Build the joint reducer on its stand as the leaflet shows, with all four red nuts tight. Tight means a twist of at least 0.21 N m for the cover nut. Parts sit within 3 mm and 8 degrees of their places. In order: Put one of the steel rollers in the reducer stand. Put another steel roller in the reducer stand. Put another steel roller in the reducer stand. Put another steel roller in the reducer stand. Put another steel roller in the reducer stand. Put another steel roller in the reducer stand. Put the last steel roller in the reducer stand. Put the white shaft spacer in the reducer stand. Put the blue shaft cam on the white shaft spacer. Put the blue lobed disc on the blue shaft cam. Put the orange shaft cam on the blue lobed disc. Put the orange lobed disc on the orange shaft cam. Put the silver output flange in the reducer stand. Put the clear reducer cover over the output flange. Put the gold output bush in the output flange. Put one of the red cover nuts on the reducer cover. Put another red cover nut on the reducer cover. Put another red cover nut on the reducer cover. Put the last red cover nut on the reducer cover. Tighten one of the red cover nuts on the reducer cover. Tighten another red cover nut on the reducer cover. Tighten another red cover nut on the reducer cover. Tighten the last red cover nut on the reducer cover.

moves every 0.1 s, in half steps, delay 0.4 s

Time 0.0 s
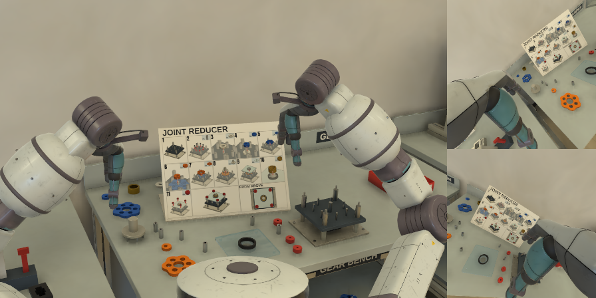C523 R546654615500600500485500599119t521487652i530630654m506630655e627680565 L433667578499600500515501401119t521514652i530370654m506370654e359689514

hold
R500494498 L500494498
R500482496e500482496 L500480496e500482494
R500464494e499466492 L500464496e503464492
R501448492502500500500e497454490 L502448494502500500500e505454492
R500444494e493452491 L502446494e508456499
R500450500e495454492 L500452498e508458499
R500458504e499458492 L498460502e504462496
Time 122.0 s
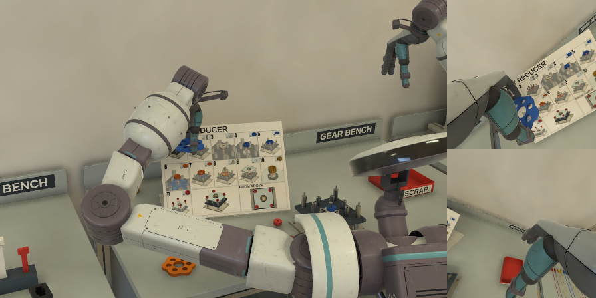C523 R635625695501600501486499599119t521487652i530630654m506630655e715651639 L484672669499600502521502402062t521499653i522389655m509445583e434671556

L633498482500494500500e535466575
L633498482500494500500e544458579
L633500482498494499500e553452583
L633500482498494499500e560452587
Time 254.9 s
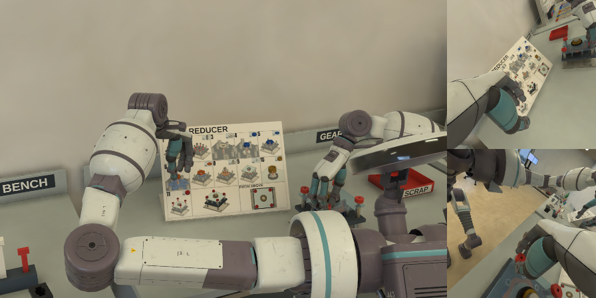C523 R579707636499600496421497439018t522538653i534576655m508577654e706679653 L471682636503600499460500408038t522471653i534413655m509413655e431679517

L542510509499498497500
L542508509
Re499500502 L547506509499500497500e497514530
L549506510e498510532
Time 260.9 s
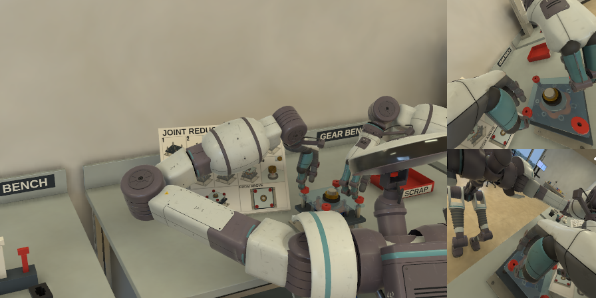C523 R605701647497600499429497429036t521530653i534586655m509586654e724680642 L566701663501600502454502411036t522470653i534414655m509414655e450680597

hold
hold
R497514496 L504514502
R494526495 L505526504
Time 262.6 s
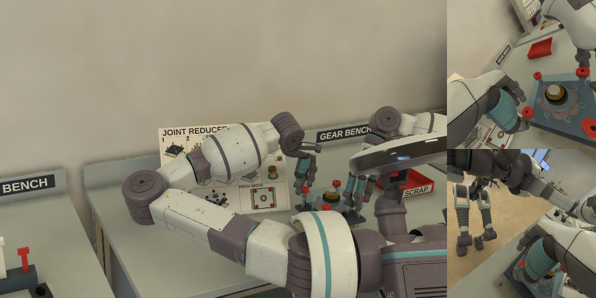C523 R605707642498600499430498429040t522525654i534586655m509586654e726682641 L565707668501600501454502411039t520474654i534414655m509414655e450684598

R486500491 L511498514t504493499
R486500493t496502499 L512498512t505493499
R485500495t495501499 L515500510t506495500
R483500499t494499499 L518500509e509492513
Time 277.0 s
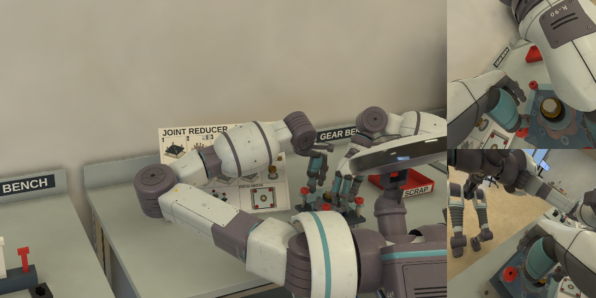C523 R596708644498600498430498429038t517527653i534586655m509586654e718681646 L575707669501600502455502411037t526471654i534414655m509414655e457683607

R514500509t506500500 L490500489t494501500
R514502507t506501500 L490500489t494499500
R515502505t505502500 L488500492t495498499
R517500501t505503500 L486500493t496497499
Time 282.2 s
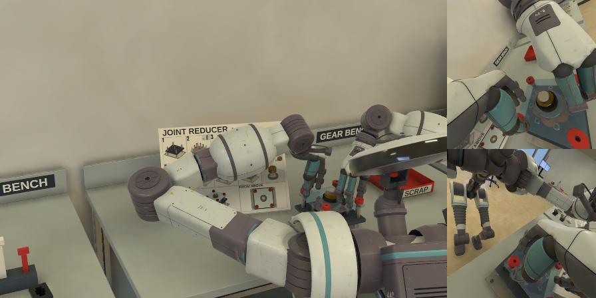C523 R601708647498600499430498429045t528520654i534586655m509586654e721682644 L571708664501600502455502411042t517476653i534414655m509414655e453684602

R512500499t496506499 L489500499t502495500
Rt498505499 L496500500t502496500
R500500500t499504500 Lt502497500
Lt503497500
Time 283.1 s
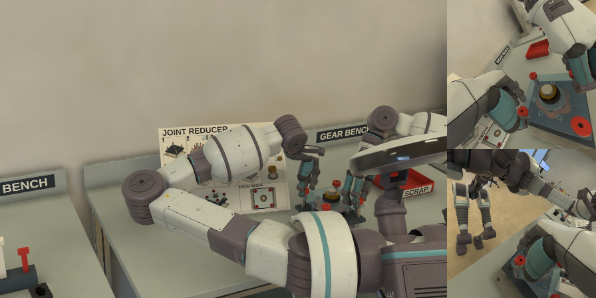C523 R604708647498600499430498429036t521529654i534586655m509586654e725683642 L567708664501600501454502411036t520470653i534414655m509414655e450684598

R503502504501468498500t500504500i500495500m500496500 L500500496499464502500t500497501i500505500m500505500
R501500503501470498500t500504500m500493500 L501500498499468502500t499494501i500506500m500505500
R499500502501482498500i500495500m500496500 L501500498501480503500t499497501i500506500m500506500e511484514
Rt500503500i500495500m500496500 Lt500496500i500506500m500505500
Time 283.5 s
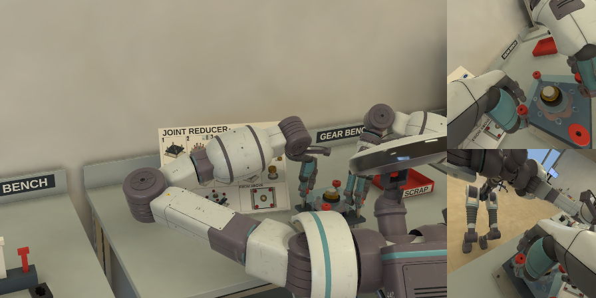C523 R606708648498600498443498418033t521533653i534586655m509586654e721684645 L566708662501600502473502404033t522468652i534414655m509415655e452682600

R499500497500498500500t500503500i500495500m500496500 L500498500500498500500t500496499i499503499m500502499
Rt501505499i499497499m499497499 Lt501490497i499505498m499505497
R500500500t502513496i499496498m499496498 L500500500t501485495i499507497m499508496
R500500500500502500500t502520494i499493497m499494497 L500500500500502500500i499507498
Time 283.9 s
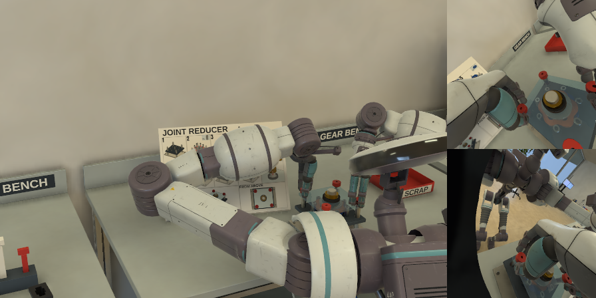C523 R606708648499600499455498411023t521537653i534580655m509580654e717684647 L566708662500600502488502401023t521464654i534421655m509421655e454679603

R501498498500526500500t502520493i499492497m500493497 L500498500502526501500
R501498498500556500500t502520493i498491497m500493497e552488465 L498498499502554501500m500506498
R501498498500576500500 L498498499501576498500t502484496i499506498m500506498
R500498496500586500500t505519494e577482441 L497498501499586497500t501482495i499508498m500507498e475530464
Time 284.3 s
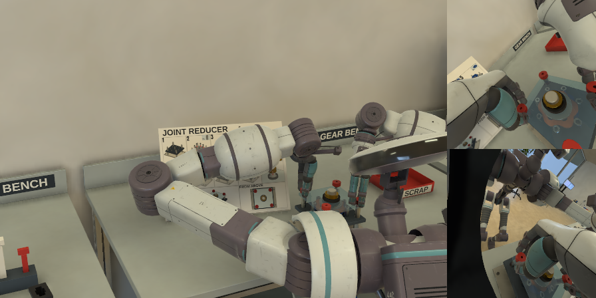C523 R606708648499600498456498410019t521539653i534578654m508578653e717684647 L566708662500600501488501401019t521461653i534423654m509422654e454679603

R499498497499588502500 L497498501499588497500t501480494i498509497m500509496
R501498498501588503500t508519494e570474436 L499498502501588498500i498510497
R501498498501588503500 L499498502501588498500i498510497
R499496497503588504500 L499498502499586497500e519526529
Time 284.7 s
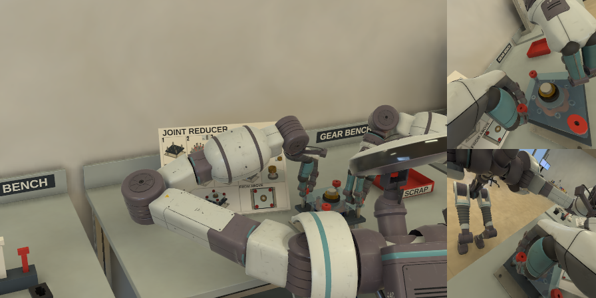C523 R606709648500600499419499441017t517540652i533577654m509578653e729682639 L566708662500600501444501417018t522461653i534423654m508422654e449685596

R498498499501586503500t511519495 L501500503499584497500
R500498496502584501500 L501498503498582499500
R500498496502582501500t514519494i498491497e509462482 L502500501498582499500e550520563
R498498495502582501500 L502500501499582502500t500482494i499509497m500508497
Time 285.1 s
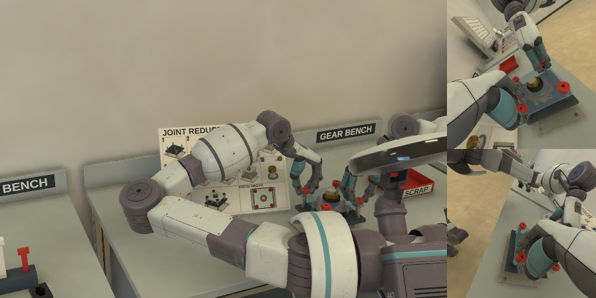C523 R606709648499600500400499500016t515540651i534577654m509576653e741676627 L566708662501600501406501466018t522461653i534423654m509422654e450691598

R498498495502582501500 L503500499499580502500
R496498494503584499500e454492545 L503500499499582502500e565506568
R494498495503590499500t516518495i498490497e429500570 L503500499499590502500
R493498497503592499500t510511497i499493498m500497499 L504500500499594502500t500488497i499505499m500504499e574486568
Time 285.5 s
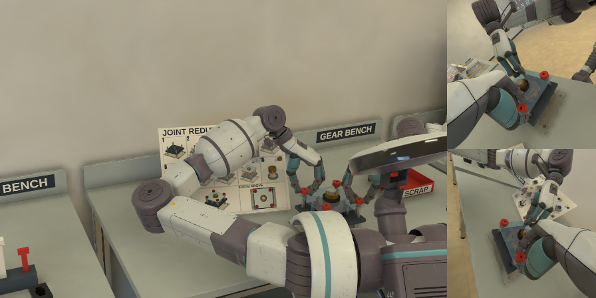C523 R606709648499600500416499555016t515541651i533578654m509575652e743669623 L566708663502600500403502524018t522461653i534423654m509422654e458695609

R494500499502588496500t499503499i500499500m500498499 L504500500499588502500t500498500i500501500m500501500e561456553
R495498497502570496500t498501499i500501500m500499499 L504500497499568502500t499500500i500499500m500499500e545454537
Rt499501499i500502500m500499499 L501500498500534504500t497500500m500498500
R498500499502498496500t500501500m500499499 L501502498500496504500t498500499i500499500m500498500
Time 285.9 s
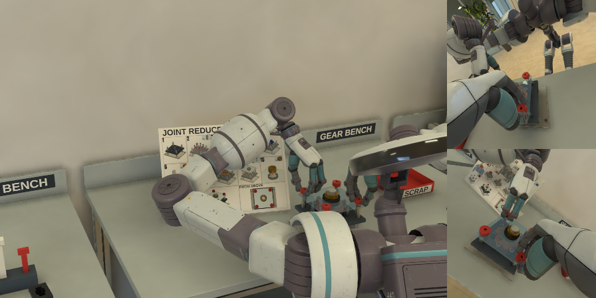C523 R606708647498600501471498596017t515540652i534578654m509577653e732667634 L566708663503600499441502581018t524462653i534423654m509424654e472696622

R502500501501460498500t501500500i500502500m500499499 L501500498500458504500t498500499m500498500
R502500501501434498500t501497500i500504500m500502499 L498500499499428502500t498503499i500496500m500495500e443496453
R503500499500416500500t504493501i500506501m500506501 L498498499500410500500t498506500i500493500m500493500
R502500501500410500500t506492502m500508502 L496498498500404500500t499506500e421492425
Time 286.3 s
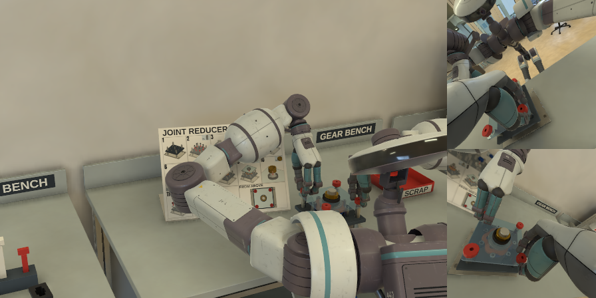C523 R606708647499600502488498599021t513538651i534580654m509579653e722661640 L566708663501600499454502589023t523464653i534421654m509422654e477690626

R504500502499410502500t506494502m500505502 L496498498501404498500t499503500
R503500504499412502500t504498501e545542462 L496498498501406498500t500501500e429484420
R503500504499414502500 L496500498499408497500
R501500503499414502500 L497500496501408498500i499500500
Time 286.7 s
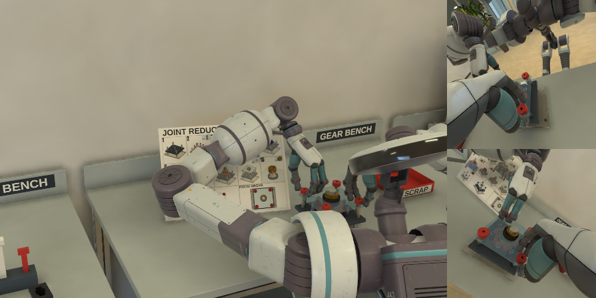C523 R606708647500600502441498581032t517532653i534585654m509584653e736671631 L566708663500600499415500552034t521469653i534415654m509415654e464689615

R501502503497416501500 L499500497502410496500e453472431
R500502504497416501500t500502500 L501500498502412496500m500499500
R500500504497418501500t500505500i500496500m500497500e468528536 L501498498503414499500t500497500i500504500m500502500
R501502503497422501500t500509500i500492500m500493500 L501500498503416499500t500493500i500507500m500506500
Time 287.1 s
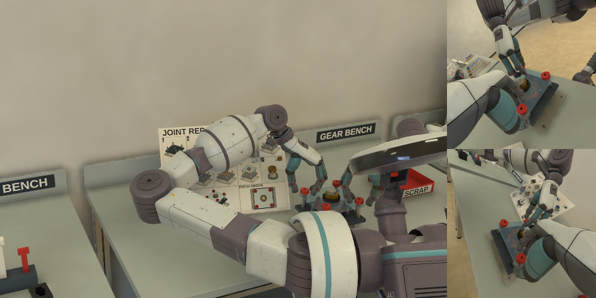C523 R606708647499600502403498524036t521530653i534586655m509586654e742679626 L566708662500600500402500481036t521470653i534414654m509414654e452685601

R501502503498444499500t500511500i500490500m500490500 L501500498503438499500t500491500i500510500m500510500
R499502502498474499500t500511500i500489500m500489500 Lt500490500i500510500m500511500
Rt500499500i500499500m500499500 Lt500491500i501500500m500509500
R501502498498502499500t501510497i499496498m500498498 L500500500500502500500t501497499i500502499m500500499
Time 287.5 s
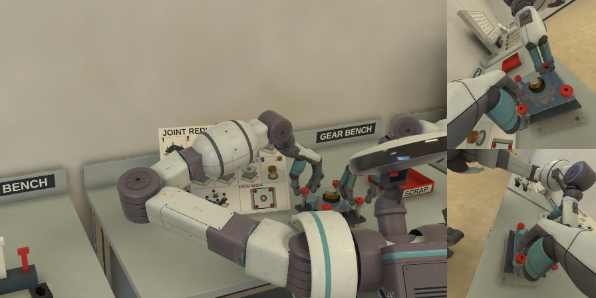C523 R606708648498600501403498475028t521534654i534582655m509583654e737685632 L566708662501600500425501433030t521468653i533418655m509416654e447678593

Rt501519493i498492496m500494496 L500500500500504500500t502489496i499506497m500504497
R500500500t502526491i498489496m499491496 Lt502481493i498511496m499509495
Rt502524492 Lt502487496i498507498m500506497
Ri498488496m499490496 Lt502485496i498508498m500507497
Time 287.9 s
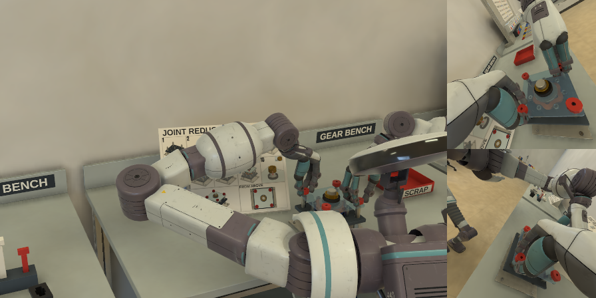C523 R606708648498600500406498465019t521538654i534577655m509578654e734686634 L566708662501600501434502425020t521463653i534422655m509422655e447677592

Rm500490496
Rt503524492 Lt502484496i499509498
Lt502484495m499508497
Lt502483495
Li498509497
Lt502482495
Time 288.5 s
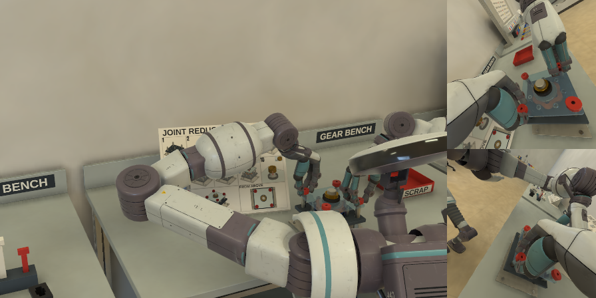C523 R606708648498600499406498465017t521539653i534577654m509577654e734686634 L566708662501600501433502426018t521462653i534424655m508423654e447678592

Li498510497m500508497
Lt503481494
Rt503529489i497486495m499488495 Lt503476492i498512496m500511496
R498500499500502500500t504535485i497483494m499485493 Lt504469488i498516494m499514494
R498500499500506500500t505536485i497482494 L500498500500506500500t504468487i497517494m499515493
R498498499500520500500m500485493 L500498500500520500500t505466487i497518494m499516493
R498498499500534500500t505536485e524482478 L500498500500534500500t505465486e501508503
R499498497500542500500 L500498500500542500500t504465486i497519493
R499498497502540501500 L500498500500540500500
R498500499502526501500 L500498500500526500500t501465486
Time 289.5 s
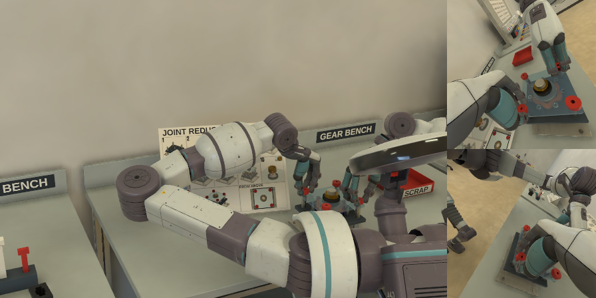C523 R606708648498600499403498474016t520540653i535576654m509577654e735686633 L566708662501600501426502432017t523461653i534424655m508425654e447678592

R499498502500512500500t511536485m498484493 L501498498500512500500
R499498502500504500500
hold
hold
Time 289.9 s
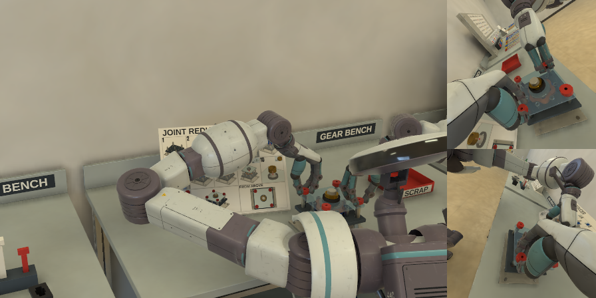C523 R606708648498600500400498496015t516540653i536574654m509577654e740683629 L566708662501600501413502450016t525461653i535424655m508426654e448681594

R497498501502512501500t513536485i495484494 L500500500500510500500
R497498501502522501500 L500500500500520500500
R497498501500528500500 L500500500500526500500t499465486e505504509
R498498504500530500500t515536485 L500500500500530500500
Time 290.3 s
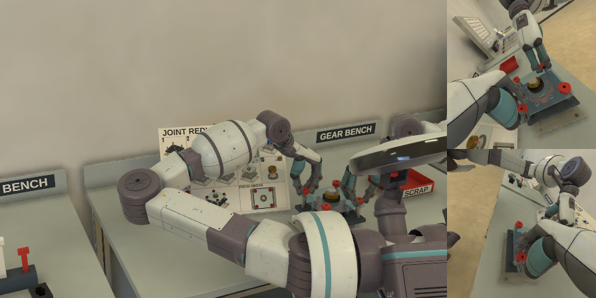C523 R606708648498600500400498497014t516541652i536574654m507577654e740683629 L566708662501600501413502451016t525461653i535424655m508426654e448681594

R498500504500530500500 L500500500500528500500
R498500504502526501500t517536485i496483493 L500500500498526499500t497466485i496520492
R498498504502518501500 L502500501498518499500
R498498504502512501500
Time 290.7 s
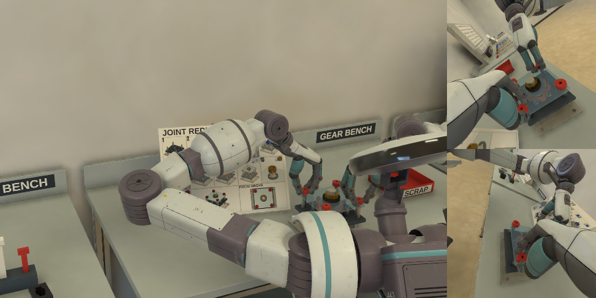C523 R606708647498600500401498514014t515541652i535574654m507577654e742681627 L566708662502600501406502467015t526460653i535424655m508426654e449682595

hold
Rt518537485m500484493 Lt496467486
hold
Rt519537484
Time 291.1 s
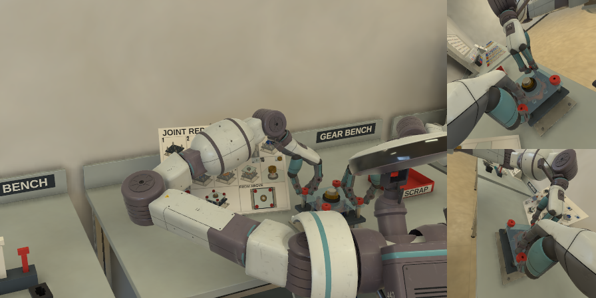C523 R606709647498600501403498526014t515540652i535573654m507577654e743680626 L566708662502600500402502479014t526460653i536425654m507426654e450684598

R500500504500502500500t510529489i496488495m500487494 Lt497475491i496514495m500511495
R500500504500500500500t499510497i499496499m500496498 Lt498491498i499505499m500504499
Rt495500500i500501500m500499500 L502498501500498500500t500501500i501500500m500499500
R499500506500500500500t495499500m500501500 L500500500i500499500
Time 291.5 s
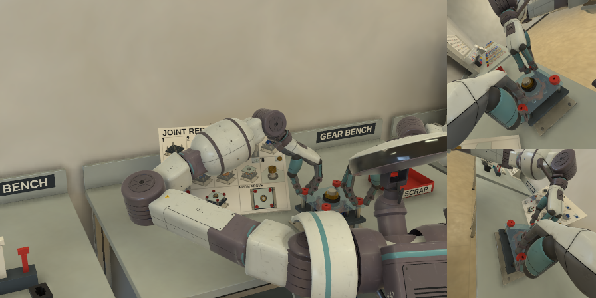C523 R606708647498600501403498526015t523540653i535573654m508577654e743680626 L566708662502600500402502479014t526460653i536425654m507426654e450684598

R500500504500498500500i500501500e500496500 L500500500500496500500m500499500
R500500504500496500500t498500499i500501500m500501500e500496500 L500500500499496502500t499500500i499499500m500499500
R501500503500490500500t499499499i500503500m500503500e500498500 L500500500499490502500t499502500i500497500m500497500
R501500503500464500500t500494499i500507500m500507500 L500500500500464500500t498506500i500492500m501492500
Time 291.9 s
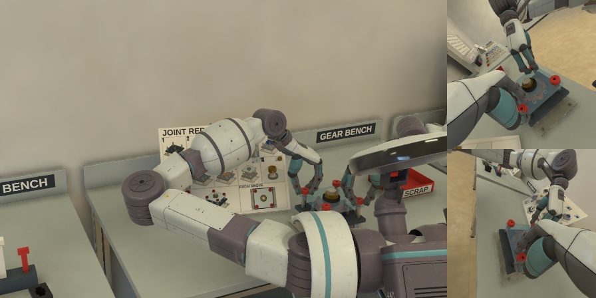C523 R606708647498600500403498525019t520537654i536575654m507578654e742680626 L566708662502600500403502478019t526463653i536424655m507424654e450684598

R504500502500436500500t503501500i498502501m502499501 L501500498500434500500t496495499i498503499m502501500
R502500501500418500500t503501500i498501500m502493500 L502500496500418500500t498479495i497513497m501510497e485466471
R499500502500420500500t503501500i498500500m501489500 L503498499502420501500t501466488i496521494m500518493
R499500502498448499500t502506499i499497499m500498498 L500498500503450499500t504464486i497518494m499518493
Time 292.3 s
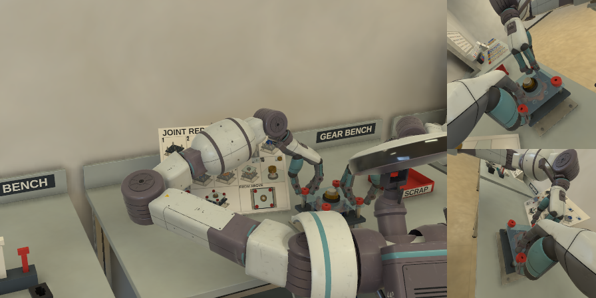C523 R606708648498600500400498508028t518534653i536580654m508583654e742680627 L566708662501600500408501460028t525466653i535418655m508419654e449682596

Rt502520495i498490498m499494496
R501500498499500497500t503532489i498484495m499488493 L499498502502500501500t506469488i497513495m499516493
Rt504533487i498483494m499485493 Lt507465486i497515494m499517492
R501500498500502500500t504533487i498481494m499484493 L499498502500502500500
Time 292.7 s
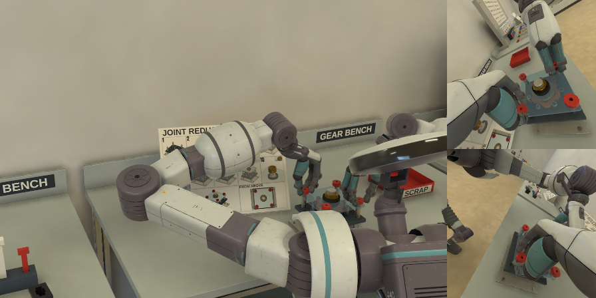C523 R606708648497600500406497465022t522536653i534580654m509577655e735686634 L566708662501600501433501425017t520461652i534426654m509422654e447677592

Ri497482494 Lt508465486
hold
Rt504530488i497484494m500486494
Rt503524492i497487496m500489496
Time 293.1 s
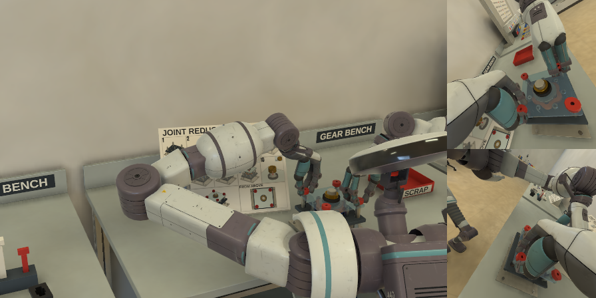C523 R606708648498600499406498465016t522540652i534577654m508577653e735686634 L566708662501600501433502426016t520461653i535426654m508423654e447677592

R500500500500502500500
R500500500500506500500t503528490i497485495m500487495 L499498502500506500500
R500500500500520500500 L499498502500520500500e500502500
R501500498500534500500t503523492i498487496m500490496e522480477 L499498502500534500500
R501500498500540500500t504527490i497486495m499488495 L501498503500540500500
R500500500502540501500t505525491i497487496 L501500503501540498500t504469487m500515493
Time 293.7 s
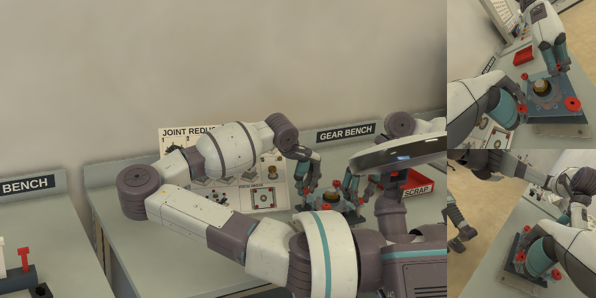C523 R606708648498600499405498468017t521540653i534577654m509577654e735686634 L566708662501600501431501428016t521460653i535426654m508423654e447677592

R500500500502528501500t508528490i497486495m499485494 L502500501501528498500t503468487
R499500502500514500500t510532488i497485495m499484493 L503498499500514500500t501466486i496518494
Rt511534486i497485494m499482492 Li496519493
R501500503 Lt499467486
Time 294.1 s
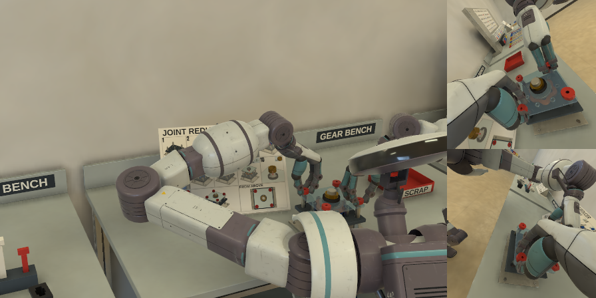C523 R606708647498600500400498491016t517540652i534575654m509578654e739682629 L566708662501600501416502446015t526460653i535425654m507425654e447680593

Rt512534486i497485494m499483492
hold
R501500503502504501500 L503498499500504500500
R499500502502512501500 L503498499501512498500
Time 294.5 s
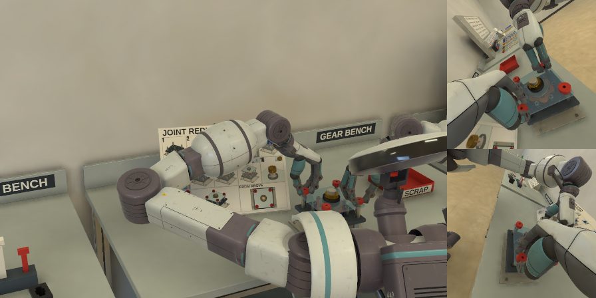C523 R606708647498600500400498497016t516540652i534575654m508578654e740682629 L566708662501600501413501451015t527460653i535424654m507425654e448680594

R499500502500520500500t513533487i497484494 L503498499501520498500t498467486
R499500502500526500500 L503500499500528500500e507504512
R499500502500530500500 L503500499500530500500
R500500500500530500500t515533486m500485493 L504500500500530500500t497467486
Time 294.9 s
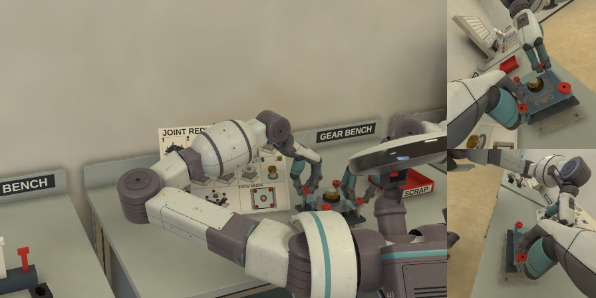C523 R606708647498600500400498500015t516541652i534575654m508578654e741682628 L566708662501600501412502453015t527460653i535424654m507425653e448681594

R499500502502526501500 L504500497500526500500
R499500502502518501500 L504500497500520500500
Rt518534486i495483493 L504500497t495467486m501512494
R499498502500506500500
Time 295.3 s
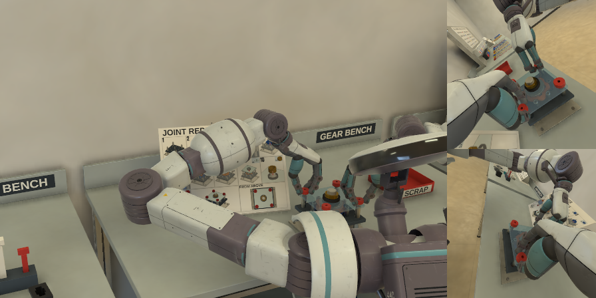C523 R606709647498600500402498521014t514541652i535574654m508577653e742680626 L566708663502600501404502473015t527460653i535424655m507426653e449682596

hold
Rt519534486m500485494
hold
Rt515526491i497487495m500488495 Lt496474491i497515495m500510496
